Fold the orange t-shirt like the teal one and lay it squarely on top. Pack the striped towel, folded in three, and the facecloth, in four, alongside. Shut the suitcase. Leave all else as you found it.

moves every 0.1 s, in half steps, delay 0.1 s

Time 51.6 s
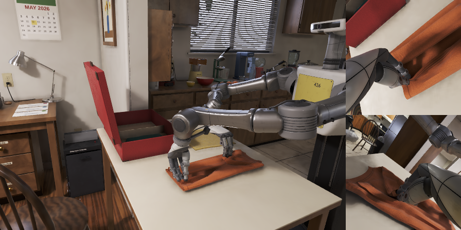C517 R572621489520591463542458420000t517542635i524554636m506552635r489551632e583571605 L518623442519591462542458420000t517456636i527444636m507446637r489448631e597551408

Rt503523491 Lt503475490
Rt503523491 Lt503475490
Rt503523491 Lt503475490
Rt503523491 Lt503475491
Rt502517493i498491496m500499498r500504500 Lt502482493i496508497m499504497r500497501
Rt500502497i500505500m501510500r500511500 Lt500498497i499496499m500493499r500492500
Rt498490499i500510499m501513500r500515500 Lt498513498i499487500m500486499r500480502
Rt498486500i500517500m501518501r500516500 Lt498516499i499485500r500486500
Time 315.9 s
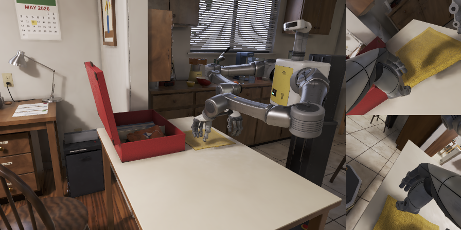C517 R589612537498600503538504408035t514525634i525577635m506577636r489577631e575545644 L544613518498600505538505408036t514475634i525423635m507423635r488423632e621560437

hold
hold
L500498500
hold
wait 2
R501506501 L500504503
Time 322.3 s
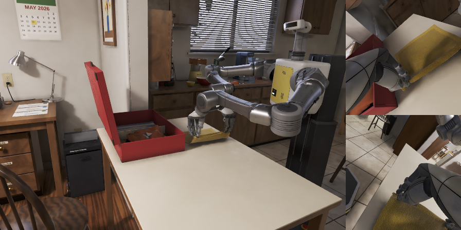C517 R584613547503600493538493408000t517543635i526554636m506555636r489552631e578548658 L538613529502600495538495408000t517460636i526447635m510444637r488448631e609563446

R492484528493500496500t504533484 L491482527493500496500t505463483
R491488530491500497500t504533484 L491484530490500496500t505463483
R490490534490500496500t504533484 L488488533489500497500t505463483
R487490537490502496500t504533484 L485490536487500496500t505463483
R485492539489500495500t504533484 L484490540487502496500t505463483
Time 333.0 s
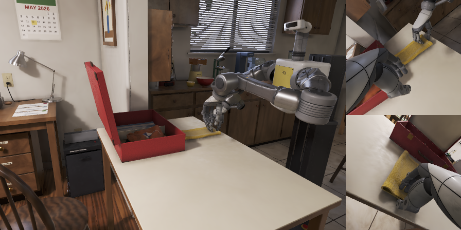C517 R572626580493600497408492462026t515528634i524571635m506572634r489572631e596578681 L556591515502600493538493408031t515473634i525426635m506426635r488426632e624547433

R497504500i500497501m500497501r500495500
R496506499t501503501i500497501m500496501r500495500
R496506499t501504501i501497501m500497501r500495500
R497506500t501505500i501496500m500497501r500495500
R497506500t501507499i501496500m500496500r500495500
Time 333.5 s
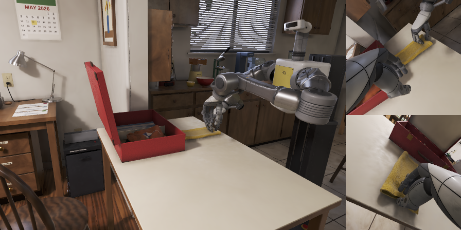C517 R570626579493600497408492462015t516533635i524564635m506565635r489564631e596578680 L556591515502600493538493408031t515473634i525426635m506426635r488426632e624547433

R497506500t501507499i500496500m500496500r500495500
R497506500i500496501m500496501r500495500
R497506500t501506500i500496501m500497501r500495500
Rt500502499i500495500m500496500r500494500
Ri500494499m500495500r500494500
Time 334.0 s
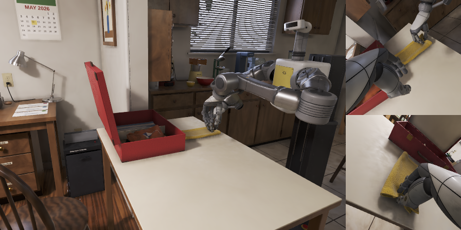C517 R569626579493600497408492462006t516535636i525557636m506559635r489557632e595577680 L556591515502600493538493408031t515473634i525426635m506426635r488426632e624547433

Ri500499500
Rm500495500
Rt501510498i499496499m500499499
Rt503522493i498490496m500496497
Rt504533488i496483493m499493496
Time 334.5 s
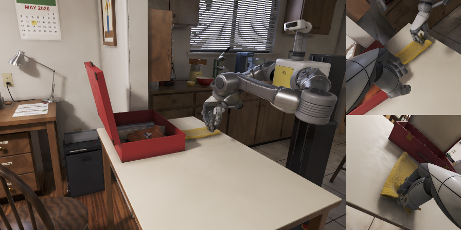C517 R569626579493600497408492462003t516536635i525555636m506556635r489552632e595577680 L556591515502600493538493408031t515473634i525426635m506426635r488426632e624547433

Rt504533486i496482492m499491496
Rt504532486
R501502501501500499500t504533486m500490496
R496496502503500497500t504532486i494482492
R490486499t504532486i495481491
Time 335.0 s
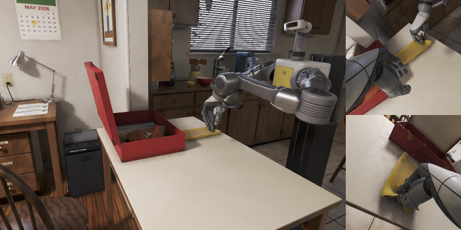C517 R569626579494600497408493462000t517539634i525554636m506555635r489552632e595577679 L556591515502600493538493408031t515473634i525426635m506426635r488426632e624547433

R487476496501500496500t504533485m499490495e483470492
R487468496503500494500t504533485i494480491
R487466496503500494500t504533485
R489470495501500496500t504533485
R490474496501500496500t504533485
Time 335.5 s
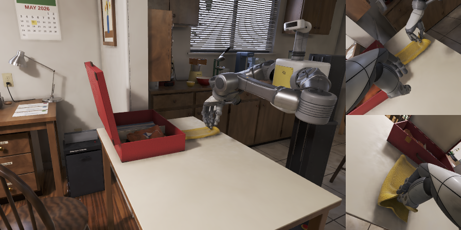C517 R565619577498600499408498462000t517539634i525554636m506554635r489552632e591570678 L556591515502600493538493408031t515473634i525426635m506426635r488426632e624547433

R494484500t504533485
Rt504533485
R501496501t504533485
Rt504533485
Rt504533485
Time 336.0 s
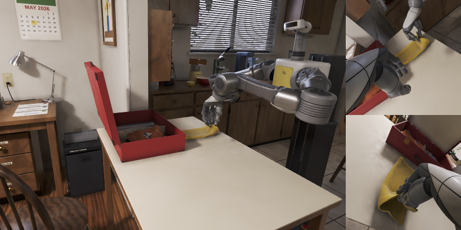C517 R564616577500600500408500462000t517539634i525554636m506554635r489552632e589567677 L556591515502600493538493408031t515473634i525426635m506426635r488426632e624547433

R501500501t504533485
R504504504499500501500t504533485
R509508505499500504500t504533485
R511512505499500504500t504533485
R514514505497500506500t504533485
R514516505497500506500t504533485
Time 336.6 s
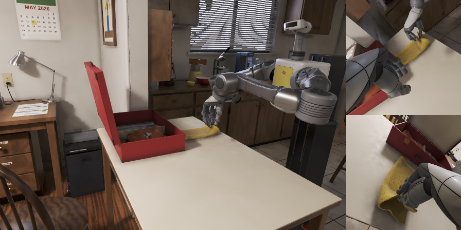C517 R565618577498600499408498462000t517539634i525554636m506554635r489552632e590569677 L556591515502600493538493408031t515473634i525426635m506426635r488426632e624547433

R513516507497500506500t504533485
R511516505497500506500t504533485
R511516505497500506500t504533485
R511514505497500506500t504533485m500490495
R510510504499500504500t504533485
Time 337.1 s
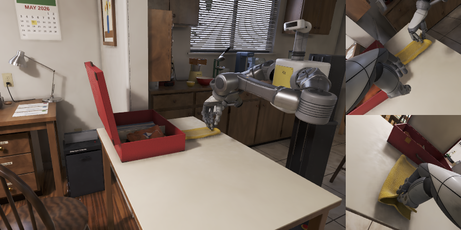C517 R568622578493600497408492462000t517540634i525554636m506554635r489552632e594575679 L556591515502600493538493408031t515473634i525426635m506426635r488426632e624547433

R506506503t504533485
Rt504533486
Rt504533486
Rt504533486
R501498501499500501500t504533486
R504498501t502523490i497488495m499496497r500505500
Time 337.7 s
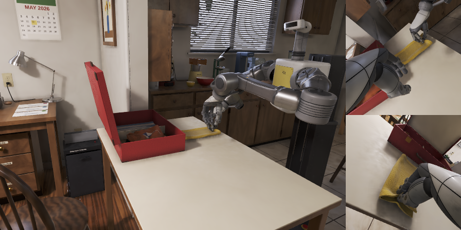C517 R569624579491600496408490462000t517540635i526554636m507555636r489552632e595577680 L556591515502600493538493408031t515473634i525426635m506426635r488426632e624547433

R507498504t499502498i499506500m500511500r500514501
R509498505500500503500t498486499i500518501m500520500r500526502e500498503
R509498505t497482500i500521500m500517500r500519500e500498506
R509496505497500503500t497483500i499518499m500513499r500508498e503498506
R509496505t499493500i499509499m500506500r500504498e504500504
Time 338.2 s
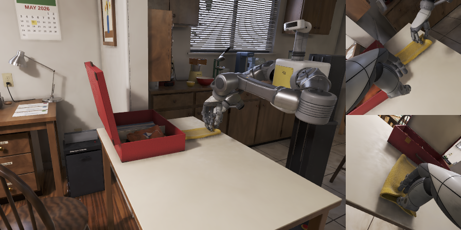C517 R570624579489599496408488462025t515530634i526570636m506572636r489574633e596577680 L556591515502600493538493408031t515473634i525426635m506426635r488426632e624547433

R509496505500500503500t500499500i499503499m500503500
R509496503500500503500
R509494503i500499500
R509492503499500501500
R507492504
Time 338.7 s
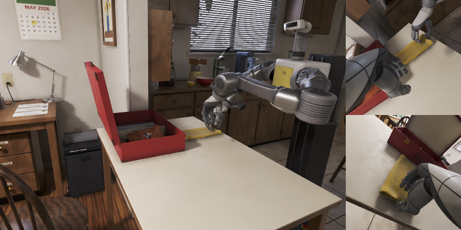C517 R572623580487599495408486462038t514524634i525578635m506578635r489578631e596578681 L556591515502600493538493408031t515473634i525426635m506426635r488426632e624547433

R507492504499500501500
R504492504
R504492504
R506492503
R504492501500500503500
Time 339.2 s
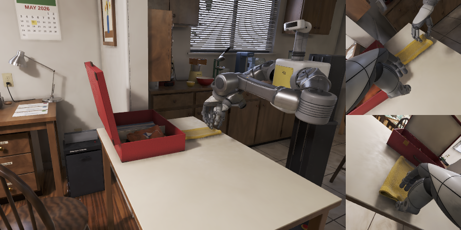C517 R573621581486599494408485463037t514524634i525577635m506578635r489578631e597578682 L556591515502600493538493408031t515473634i525426635m506426635r488426632e624547433

hold
R501496501500500500500
hold
hold
R503504503
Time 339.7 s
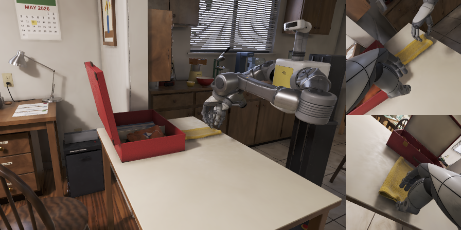C517 R573620581486599494409484463037t514524634i525577635m506578635r489578631e597578682 L556591515502600493538493408031t515473634i525426635m506426635r488426632e624547433

R504510501
R503514500
R503516500501500499500
R501518501
R501518501
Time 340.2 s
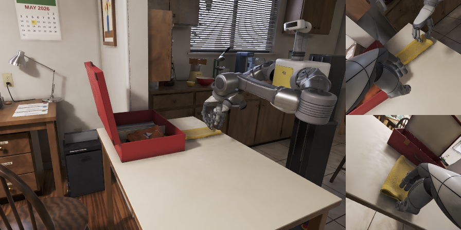C517 R573623581486599495408485463037t514524634i525577635m506578635r489578631e597579682 L556591515502600493538493408031t515473634i525426635m506426635r488426632e624547433

R501516501499500499500
R503512500
hold
hold
Rt500499501
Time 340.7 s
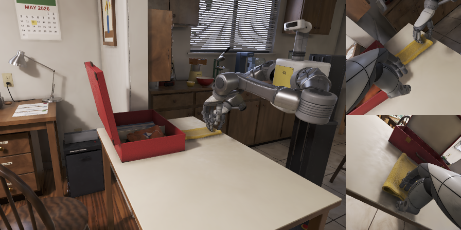C517 R573626581487599495408486462037t514525634i525577635m506578635r489578631e598581682 L556591515502600493538493408031t515473634i525426635m506426635r488426632e624547433

hold
Ri500499500m500498500r500499500
R500510500t500503500i500495500m500495500r500495500
R499510499t501504500
R496510499i500495500m500495500r500496500
R494510497i500495500m500495500r500496500
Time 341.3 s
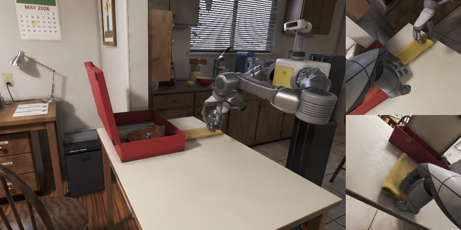C517 R573626581488599495408487462033t514524634i525574635m506574635r489574631e598580682 L556591515502600493538493408031t515473634i525426635m506426635r488426632e624547433

R494510497499500504500t501505500i500495500m500495500r500496500
R493510499t501506500i500495500m500495500r500496500
R493510499i500495500m500495500r500496500
R493512499499502504500t501507500i500495500m500495500r500496500e500502497
R493512499t501508500i500494500m500495500r500496500e501504499
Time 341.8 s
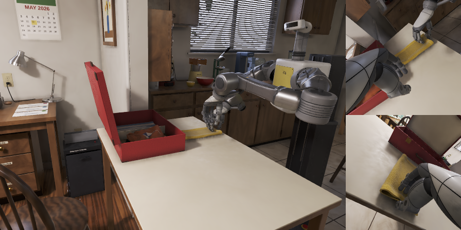C517 R572626580487599494409486462026t514524635i525567636m506567635r489568631e598580681 L556591515502600493538493408031t515473634i525426635m506426635r488426632e624547433

R493512499i500494500m500495500r500495500
R493512499t502509500i500494500m500495500r500495500
R493512499499500504500t502510500i500494500m500494500r500495500
R494512500t502510499i500493499m500494499r500495500
R494512500t502510499i500493499m500494500r500495500
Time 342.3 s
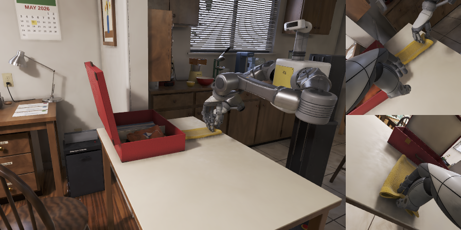C517 R570626579486599494409485462012t515530635i525558636m506559636r489561631e597580681 L556591515502600493538493408031t515473634i525426635m506426635r488426632e624547433

Rt502510499m500494500r500495500
R496510502m500494500r500495500
Rt502512497i499496498m500497498r500495500
R499512501499502501500t503524492i497489495m499493496
Rt504535486i495484493m499490495
